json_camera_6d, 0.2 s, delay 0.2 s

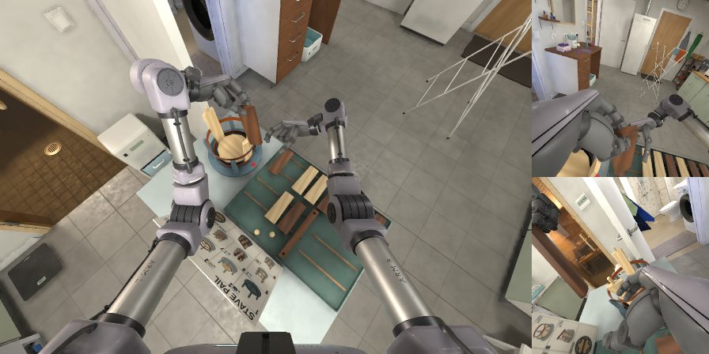R 33 -119 698, -67 73 13, -61 -64 46, 64, tips 15 7 125, 24 86 126, 5 86 125, -11 40 66, -27 38 59. L -60 -192 532, 67 51 54, -28 85 -46, 9, tips 15 -35 124, 22 -60 125, 5 -59 125, -12 -43 56, -28 -40 51. Base. Head 0 69. Camera 856, 0 -36 -93
{"right": {"position": [0.033, -0.119, 0.698], "rotation": [-0.421, -0.229, -0.878, -0.614, -0.640, 0.461], "gripper": 0.064, "thumb": [0.015, 0.007, 0.125], "index": [0.024, 0.086, 0.126], "middle": [0.005, 0.086, 0.125], "ring": [-0.011, 0.040, 0.066], "little": [-0.027, 0.038, 0.059]}, "left": {"position": [-0.060, -0.192, 0.532], "rotation": [0.686, -0.158, -0.710, -0.276, 0.846, -0.456], "gripper": 0.009, "thumb": [0.015, -0.035, 0.124], "index": [0.022, -0.060, 0.125], "middle": [0.005, -0.059, 0.125], "ring": [-0.012, -0.043, 0.056], "little": [-0.028, -0.040, 0.051]}, "base": [0.000, 0.000, 0.000], "head": [0.002, 1.200]}

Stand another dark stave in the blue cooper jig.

{"right": {"position": [0.039, -0.101, 0.792], "rotation": [-0.634, 0.162, -0.756, -0.593, -0.729, 0.341], "gripper": 0.064, "thumb": [0.015, 0.007, 0.125], "index": [0.024, 0.086, 0.125], "middle": [0.005, 0.087, 0.125], "ring": [-0.011, 0.040, 0.066], "little": [-0.027, 0.038, 0.059]}, "left": {"position": [-0.116, -0.238, 0.557], "rotation": [0.639, -0.602, -0.478, 0.281, 0.762, -0.584], "gripper": 0.000, "thumb": [0.017, -0.053, 0.117], "index": [0.021, -0.051, 0.122], "middle": [0.005, -0.050, 0.121], "ring": [-0.012, -0.043, 0.056], "little": [-0.027, -0.040, 0.051]}, "base": [0.000, 0.000, 0.000], "head": [0.002, 1.200]}
